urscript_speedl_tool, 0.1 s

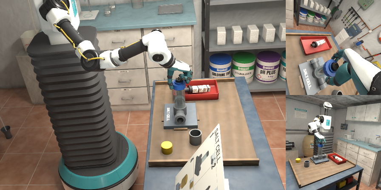R 81 749 1187, 0 100 -1, 85 1 53, 63, tips 15 8 124, 24 86 126, 6 86 125, -10 40 66, -21 39 59. Base. Camera 949, -6 56 83, 100 10 0

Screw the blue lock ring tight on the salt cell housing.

speedl(in_tool([-0.005, 0.001, -0.001, -0.05, -0.02, -1.13]), a=5)
rq_move(87)
set_thumb([0.000, 0.000, 0.000])
set_index([0.000, 0.000, 0.000])
set_middle([0.000, 0.000, 0.000])
set_ring([0.000, 0.000, 0.000])
set_little([0.000, 0.000, 0.000])
set_base([0.000, 0.000, 0.00])
